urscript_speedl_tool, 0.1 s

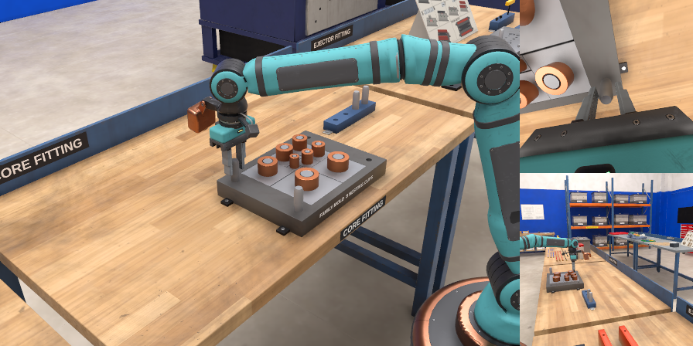R -78 676 1158, -1 100 0, -67 0 -74, 32. Camera 1619, -1 51 86, 100 2 0

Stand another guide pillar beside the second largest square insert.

speedl(in_tool([-0.005, -0.008, -0.120, 0.00, 0.00, 0.00]), a=5)
rq_move(181)
